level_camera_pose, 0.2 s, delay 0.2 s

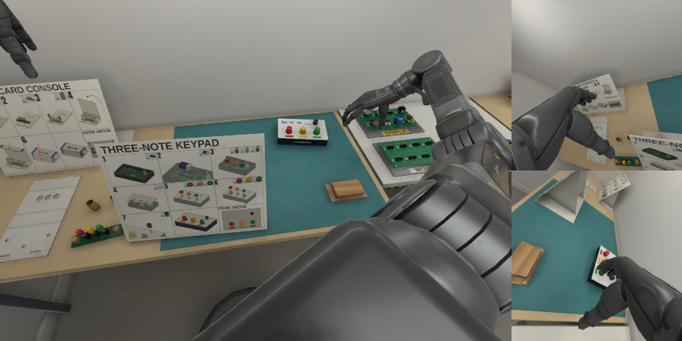R 368 488 571, 0 100 1, -99 0 16, 96, tips 15 -13 123, 21 106 124, 4 105 126, -12 105 122, -28 101 104. L -401 178 387, 0 100 0, 57 0 -82, 96, tips 15 12 123, 21 -106 124, 4 -106 125, -13 -107 122, -28 -104 102. Base. Head -35 52. Camera 644, 0 80 61, 100 0 0
R592622393500600501401500516096t500500500i500500500m500500500r500500500l500500500 L400545347500600500557500418096t500500500i500500500m500500500r500500500l500500500 B500500500 E500500

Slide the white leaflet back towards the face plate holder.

R591622392499600498402500520087t500509502i500486502m500492500r500492499l501495502 L400545347499600500557500418096
